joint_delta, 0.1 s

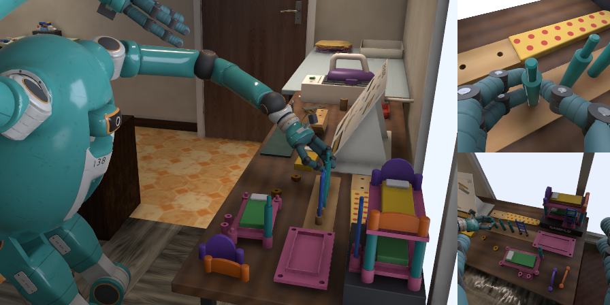R joints 65 114 19 130 -75 73 -36, 404 -237 484, 83 24 -50, 24 -97 -8, 126, tips 0 -75 146, 12 74 147, -12 74 147. L joints 88 59 -73 84 -114 25 -69, 713 124 66, 65 -48 -59, -60 -80 0, 9, tips 0 13 144, 12 -13 146, -12 -13 146. Torso joints 410. Base. Camera 611 -1115 599, -12 92 -37, 99 13 -1

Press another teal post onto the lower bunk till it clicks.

L512509503508516511494491t500464476i500531483m500531482 B500500500
